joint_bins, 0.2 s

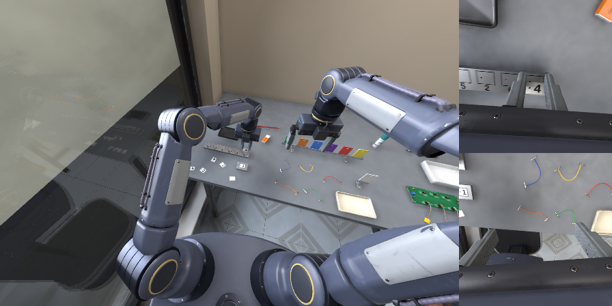R joints -5 12 8 91 -21 83 17, 427 -221 1021, 0 0 -100, 0 -100 0, 110. L joints -23 60 5 60 -24 70 26, 568 -26 839, 0 0 -100, -18 -98 0, 24. Torso joints 420. Camera 48 6 1428, 62 6 -78, 10 -100 0

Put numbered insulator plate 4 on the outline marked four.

128 128 128 128 128 128 128 255 129 130 127 130 128 123 129 50 128
